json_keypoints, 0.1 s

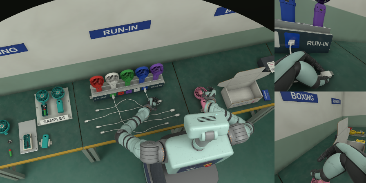R 392 -248 255, 75 25 -62, 31 -95 -1, 14, tips 13 21 105, 13 58 105, 6 37 62. L 466 33 10, 4 -81 -58, -100 -7 2, 6, tips 13 -26 104, 14 -51 105, 6 -37 58. Base. Camera -228 397 1894, 39 -11 -91, -23 -97 2
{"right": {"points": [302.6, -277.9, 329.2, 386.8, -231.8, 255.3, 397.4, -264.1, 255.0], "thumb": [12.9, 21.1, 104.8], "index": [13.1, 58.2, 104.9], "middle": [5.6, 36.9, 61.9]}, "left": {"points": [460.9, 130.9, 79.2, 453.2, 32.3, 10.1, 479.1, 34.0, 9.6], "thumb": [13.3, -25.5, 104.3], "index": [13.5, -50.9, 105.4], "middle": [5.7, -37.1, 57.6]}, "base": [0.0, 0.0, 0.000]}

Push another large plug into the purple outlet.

{"right": {"points": [302.7, -278.0, 329.2, 386.9, -231.8, 255.1, 397.6, -264.2, 254.9], "thumb": [13.0, 21.1, 104.9], "index": [13.0, 58.1, 104.9], "middle": [5.5, 37.2, 61.1]}, "left": {"points": [461.0, 131.1, 79.2, 456.2, 32.7, 10.0, 476.2, 34.0, 9.6], "thumb": [13.4, -31.1, 103.2], "index": [14.1, -45.4, 104.1], "middle": [5.7, -37.1, 54.2]}}
